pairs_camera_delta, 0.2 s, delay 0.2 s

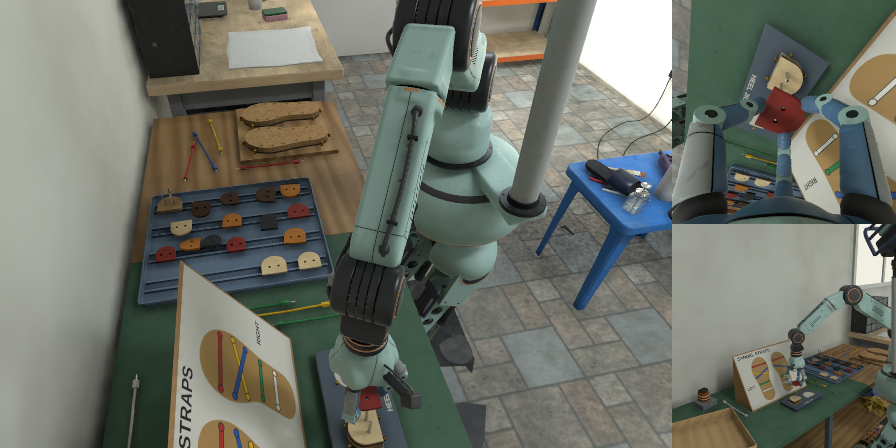R 39 259 708, 1 73 69, -99 11 -11, 45, tips 0 -31 146, 27 15 146, -26 16 146. Base. Camera 797, 0 -73 -69

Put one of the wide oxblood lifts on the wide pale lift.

position x=+7 y=+26 z=+2 rotation rx=-0.5 ry=-2.2 rz=-2.1 grip=-15 thumb thumb_x=+0 thumb_y=+19 thumb_z=-8 index index_x=-23 index_y=-15 index_z=-11 middle middle_x=+22 middle_y=-13 middle_z=-11 | base forward=+0 left=+0 turn_left=+0.0
